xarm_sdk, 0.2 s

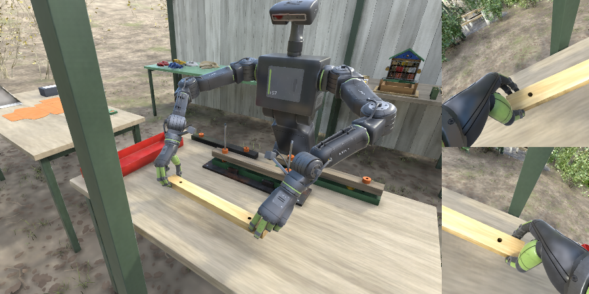R 647 -176 861, 1 31 -95, 100 -5 -1, 38, tips 15 19 124, 24 71 125, 11 72 125, -10 42 56, -22 41 51. L 663 200 865, -1 -30 -95, -100 4 0, 38, tips 14 -18 124, 23 -71 125, 1 -71 125, -10 -42 56, -22 -42 51. Base. Camera 1170 430 1399, -72 -53 -45, -59 81 0
right.set_servo_cartesian([647.1, -175.6, 860.6, -179.5, -18.0, 87.2])
right.set_gripper_position(336)
right.move_thumb(15.5, 18.5, 124.4)
right.move_index(24.2, 71.4, 125.3)
right.move_middle(10.8, 71.5, 124.7)
right.move_ring(-9.6, 42.1, 56.0)
right.move_little(-21.6, 40.9, 51.4)
left.set_servo_cartesian([663.5, 200.0, 865.1, -179.8, -17.7, -92.2])
left.set_gripper_position(336)
left.move_thumb(13.8, -18.3, 124.4)
left.move_index(23.3, -71.1, 125.2)
left.move_middle(1.5, -71.4, 124.9)
left.move_ring(-10.3, -42.0, 55.8)
left.move_little(-21.9, -42.0, 50.6)
base.move(0.0, 0.0, 0.0)

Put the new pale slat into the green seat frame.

right.set_servo_cartesian([625.1, -176.0, 905.4, -179.3, -18.0, 87.6])
right.set_gripper_position(206)
right.move_thumb(24.5, 74.5, 94.4)
right.move_index(20.3, 41.7, 114.4)
right.move_middle(4.8, 41.5, 110.7)
right.move_ring(-10.6, 43.1, 56.0)
right.move_little(-21.6, 41.9, 50.4)
left.set_servo_cartesian([639.4, 198.1, 908.9, -179.9, -17.7, -91.7])
left.set_gripper_position(203)
left.move_thumb(22.6, -74.6, 95.2)
left.move_index(20.4, -41.8, 113.5)
left.move_middle(5.1, -42.0, 111.1)
left.move_ring(-10.6, -42.2, 55.6)
left.move_little(-21.4, -41.9, 50.4)
